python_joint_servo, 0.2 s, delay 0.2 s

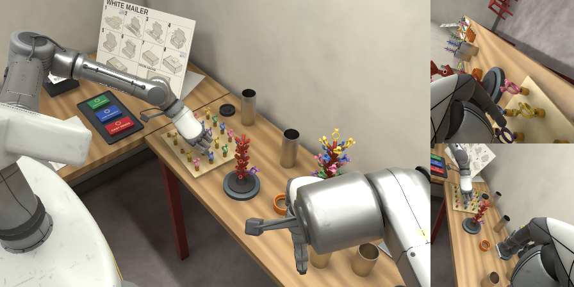R joints 80 96 -49 133 -71 64 -161, 387 -196 389, 0 0 -100, 71 70 0, 104, tips 9 -10 133, 25 112 135, 7 113 135, -11 113 131. L joints 53 81 -75 112 112 -29 -83, 584 331 48, 44 -4 -90, 11 99 1, 15, tips 15 -29 134, 16 -73 136, 7 -47 80, -11 -43 71. Torso joints 722. Base. Camera 69 -405 960, 43 56 -71, 77 -64 -3
right.servo_j([1.403, 1.669, -0.854, 2.328, -1.241, 1.110, -2.815])
right.gripper.move(0.104)
right.move_thumb(0.009, -0.010, 0.133)
right.move_index(0.025, 0.112, 0.135)
right.move_middle(0.007, 0.113, 0.135)
right.move_ring(-0.011, 0.113, 0.131)
left.servo_j([0.933, 1.405, -1.312, 1.948, 1.951, -0.501, -1.454])
left.gripper.move(0.015)
left.move_thumb(0.015, -0.029, 0.134)
left.move_index(0.016, -0.073, 0.136)
left.move_middle(0.007, -0.047, 0.080)
left.move_ring(-0.011, -0.043, 0.071)
torso.move(0.722)
base.move(0.000, 0.000, 0.000)

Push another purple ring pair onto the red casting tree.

left.gripper.move(0.000)
left.move_thumb(0.016, -0.035, 0.134)
left.move_index(0.017, -0.064, 0.136)
left.move_ring(-0.011, -0.043, 0.072)
